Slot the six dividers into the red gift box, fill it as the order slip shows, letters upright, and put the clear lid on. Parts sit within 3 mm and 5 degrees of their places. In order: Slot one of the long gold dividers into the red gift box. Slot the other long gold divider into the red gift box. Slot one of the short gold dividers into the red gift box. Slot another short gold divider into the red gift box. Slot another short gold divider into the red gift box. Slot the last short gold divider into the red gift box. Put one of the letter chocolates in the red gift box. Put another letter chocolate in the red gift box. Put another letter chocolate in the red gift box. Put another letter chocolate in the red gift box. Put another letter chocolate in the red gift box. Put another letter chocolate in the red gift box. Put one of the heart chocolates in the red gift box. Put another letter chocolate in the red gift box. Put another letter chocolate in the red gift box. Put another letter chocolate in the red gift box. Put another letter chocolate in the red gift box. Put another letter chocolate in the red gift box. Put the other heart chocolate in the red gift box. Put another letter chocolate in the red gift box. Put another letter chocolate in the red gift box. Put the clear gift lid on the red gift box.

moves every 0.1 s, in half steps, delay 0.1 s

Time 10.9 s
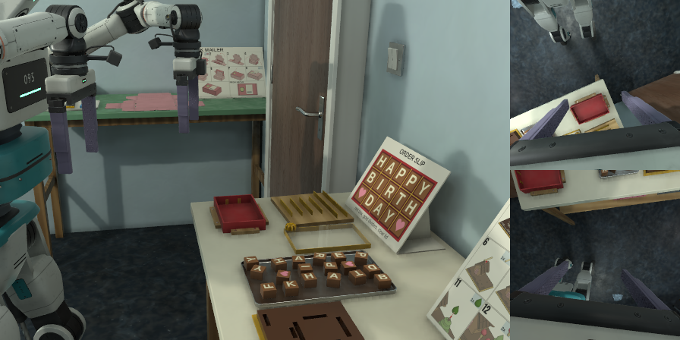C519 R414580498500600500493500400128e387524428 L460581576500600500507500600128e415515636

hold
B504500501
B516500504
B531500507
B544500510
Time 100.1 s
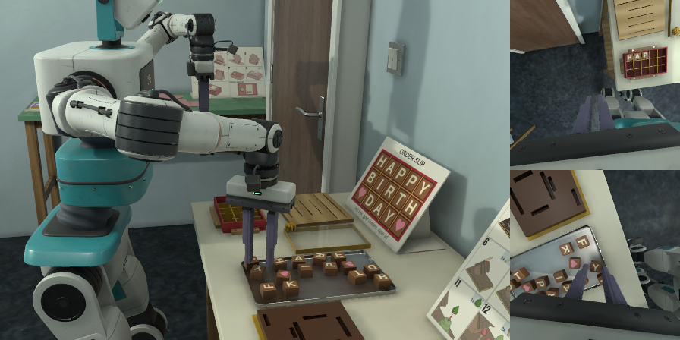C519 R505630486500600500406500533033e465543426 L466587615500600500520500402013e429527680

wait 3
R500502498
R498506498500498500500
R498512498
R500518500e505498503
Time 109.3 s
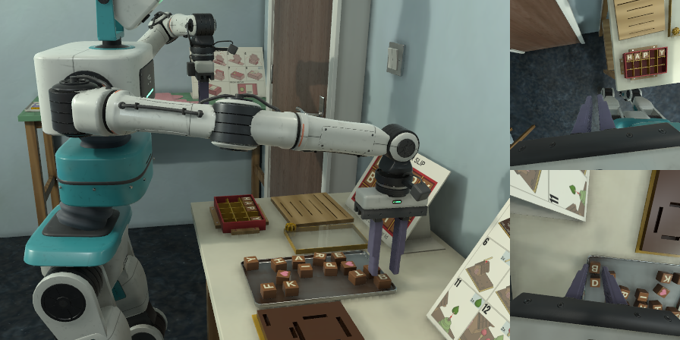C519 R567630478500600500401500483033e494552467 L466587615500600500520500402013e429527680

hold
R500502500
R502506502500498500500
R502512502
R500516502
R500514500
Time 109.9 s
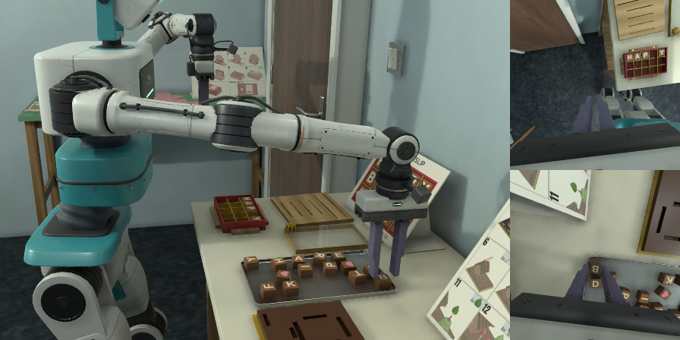C519 R568632479500600500402500482033e494553469 L466587615500600500520500402013e429527680

R500510500
hold
hold
R500500500500500500497
hold
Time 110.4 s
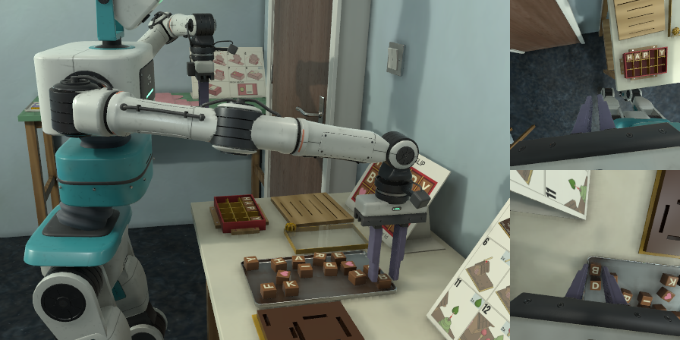C519 R567634479500600500402500482033e494554469 L466587615500600500520500402013e429527680

hold
hold
R500500500500500500497
hold
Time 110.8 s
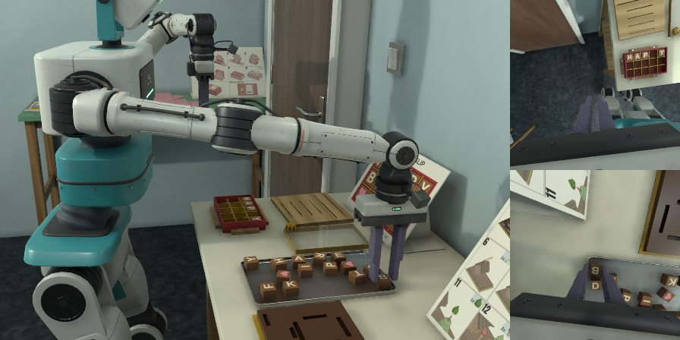C519 R567634479500600500402500483027e494554469 L466587615500600500520500402013e429527680

R500500500500500500497
hold
R500500500500500500497
hold
R500500500500500500497
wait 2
R500490500
R500478500
R500464500
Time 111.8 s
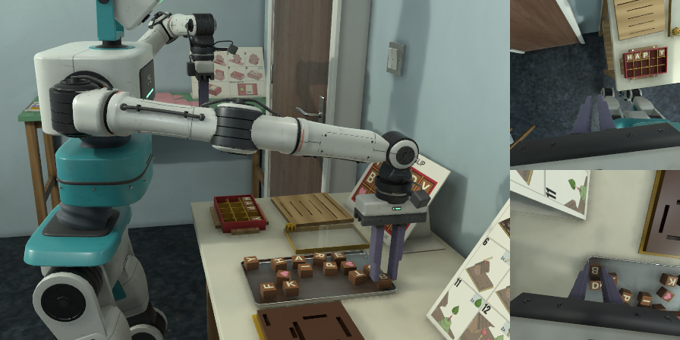C519 R567633479500600500402500482026e494554469 L466587615500600500520500402013e429527680

R497458505500502500500
R485468520500510500500
R465486541500518500500
R446496564500528500500
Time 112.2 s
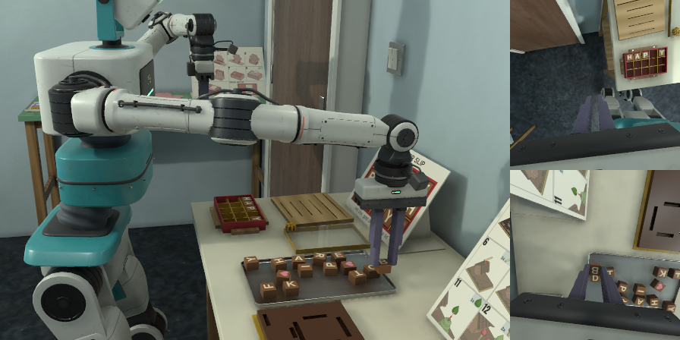C519 R566625481500600500401500486026e493549465 L466587615500600500520500402013e429527680

R435498582500538502500
R426500593500542502500
R426500595502542500500e495476493
R424500593502542502500
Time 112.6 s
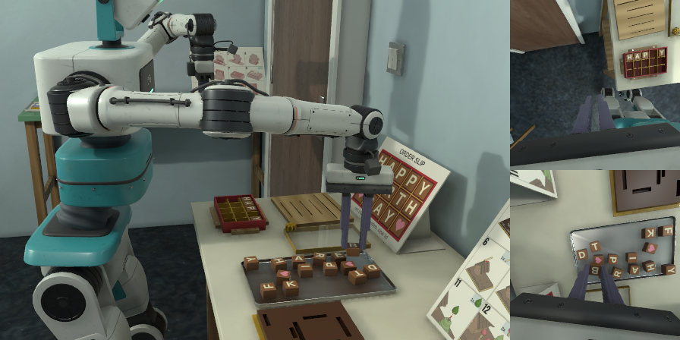C519 R553625498500600499401500512026e490544458 L466587615500600500520500402013e429527680

R425500595500542502500
R426500595500542502500
R426500593502542502500
R426500593502542502500
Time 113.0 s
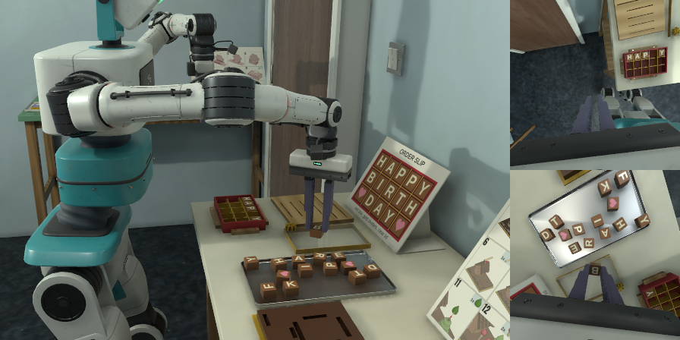C519 R536625519500600499410501543026e491540461 L466587615500600500520500402013e429527680

R426500593500542500500
R426500595500542500500e510480557
R426500593502544502500
R426500591500544502500
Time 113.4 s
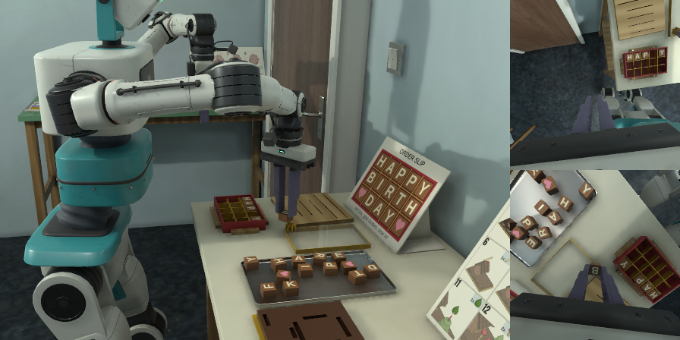C519 R520625540501600500428501569026e493537473 L466587615500600500520500402013e429527680

R426500593500542500500
R426500595502542500500
R428500593502542500500
R431500586500540500500
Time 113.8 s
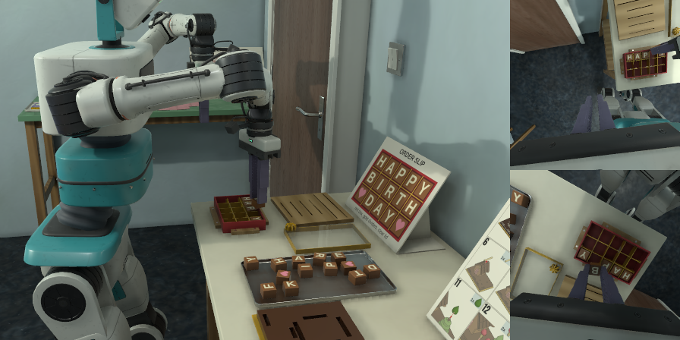C519 R503625561500600500454500589026e495535490 L466587615500600500520500402013e429527680

R438500579500536502500
R457502554502524502500
R478504527502512500500
R491506511502506500500
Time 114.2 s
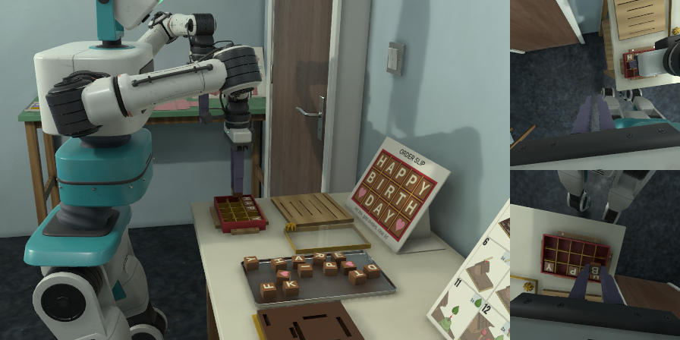C519 R490625577500600500478500597026e492534506 L466587615500600500520500402013e429527680

R499506504
R500506500
R500506498
hold
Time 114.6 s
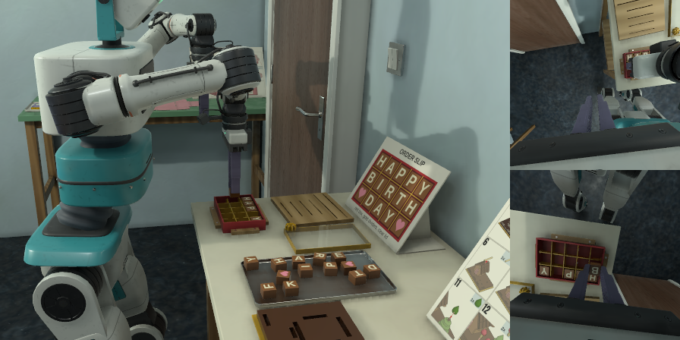C519 R489626579500600500480500598026e492535507 L466587615500600500520500402013e429527680

hold
R502500500
hold
R500500500
hold
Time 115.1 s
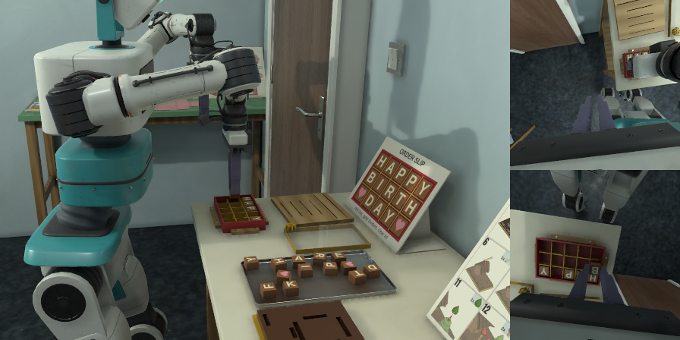C519 R489627579500600500480500598026e492535507 L466587615500600500520500402013e429527680

hold
R500504500
R500508500
R500516500
R500520500
R500516500
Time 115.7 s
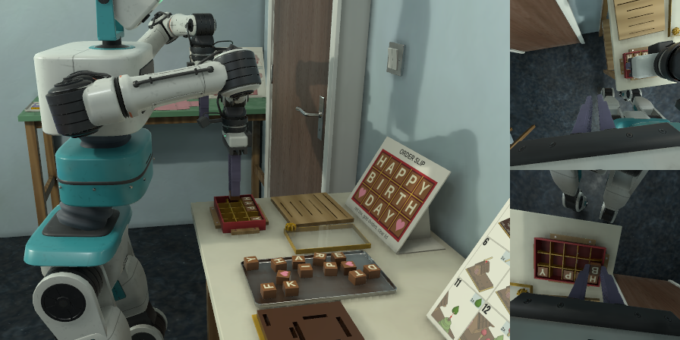C519 R489630579500600500480500598026e492537508 L466587615500600500520500402013e429527680

R500510502500500500507
R500506502
R500502500
hold
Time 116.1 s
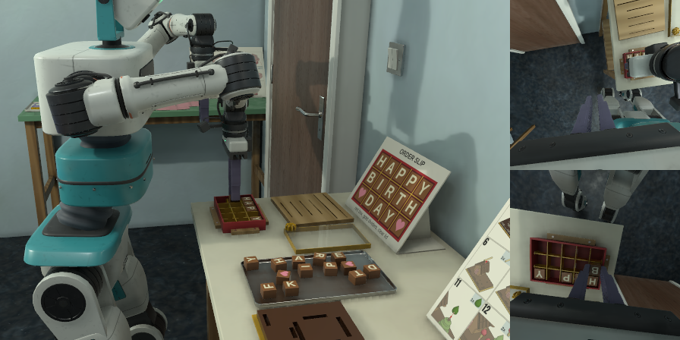C519 R489632579500600500480500598026e492538508 L466587615500600500520500402013e429527680

hold
hold
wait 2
R500496500
R500492500
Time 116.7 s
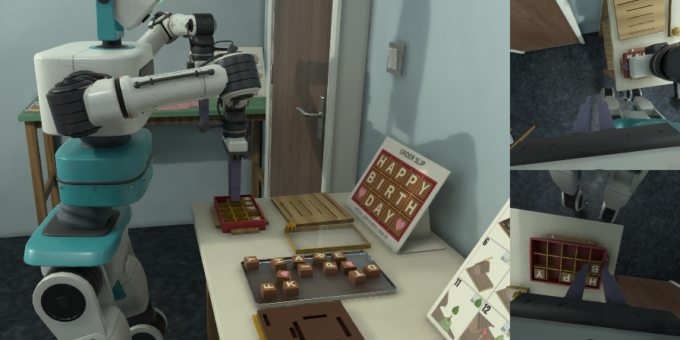C519 R489631579500600500480500598033e492538508 L466587615500600500520500402013e429527680

R500486500
R501482496500498500500
R509488477500490500500
R520494453500478500500
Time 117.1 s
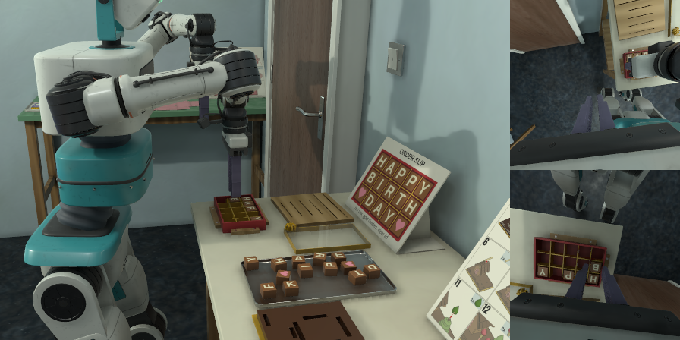C519 R489628578500600500478500598033e492536507 L466587615500600500520500402013e429527680

R534498425500464500500
R545500403500454500500e510492410
R548500394498450500500
R548500392498450500500
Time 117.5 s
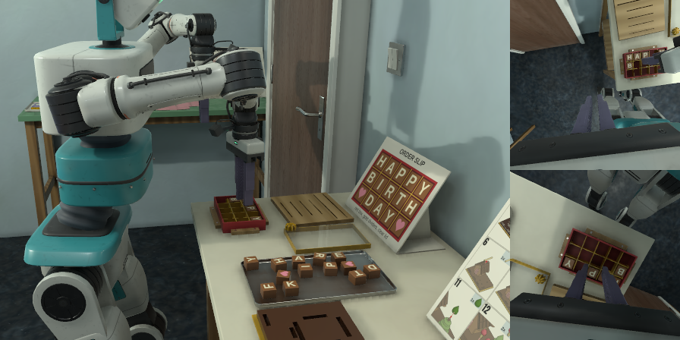C519 R497628560500600501451500587033e495535492 L466587615500600500520500402013e429527680

R548502392500448500500
R548502392500448500500
R548500392498448500500
R548500394498448500500
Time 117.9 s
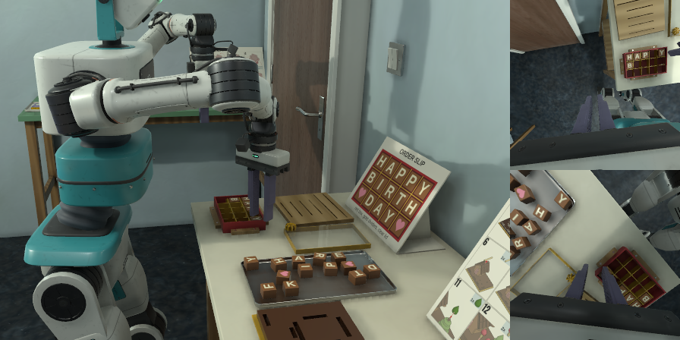C519 R508628536500600501421500562033e492535468 L466587615500600500520500402013e429527681

R548500394498448500500
R548500392498448500500e466504428
R548500392498448500500e465502436
R548500394498448500500e466510442
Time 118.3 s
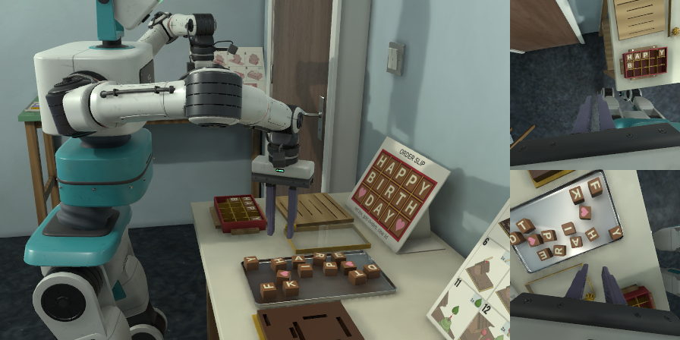C519 R519628512500600501404500526033e485537450 L466587615500600500520500402013e429527680

R547500401500450500500e469512452
R542502411500456500500e475506465
R528502438498470498500e483502478
R516502468498484498500
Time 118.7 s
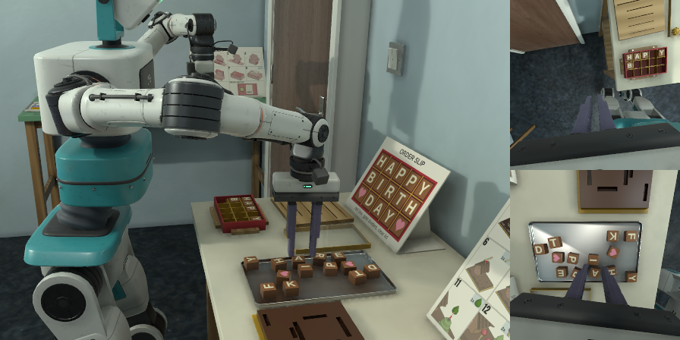C519 R528628491499600501400500492033e478539439 L466587615500600500520500402013e429527680

R506506487498492500500
R501508496
R500508500
R500504502
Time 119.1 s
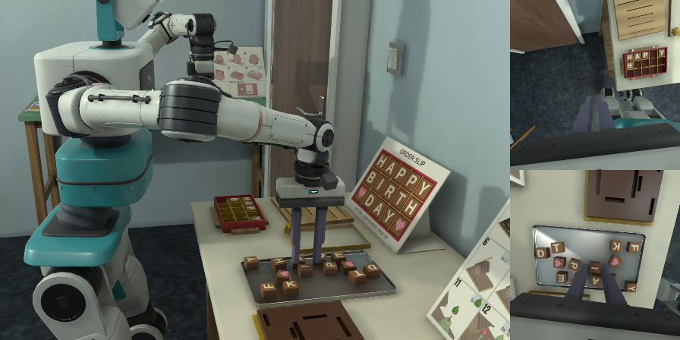C519 R529629488499600500401499487033e477540438 L466587615500600500520500402013e429527680

R500502502
hold
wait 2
R500502500
R500506502
